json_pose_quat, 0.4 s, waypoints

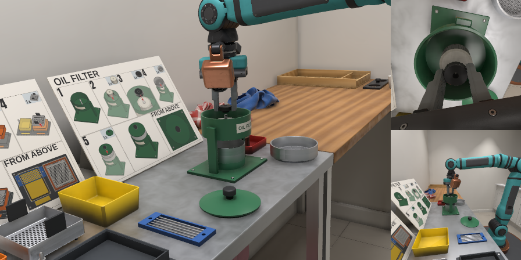R 541 -46 163, 0 0 -100, -92 -39 0, 32. Camera -23 837 401, 58 -77 -27, -81 -58 -6
{"arm": {"position": [0.541, -0.046, 0.163], "rotation": [0.000, 0.834, -0.551, -0.003], "gripper": 0.032}}

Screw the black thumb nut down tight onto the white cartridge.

{"arm": {"position": [0.541, -0.046, 0.157], "gripper": 0.000}}
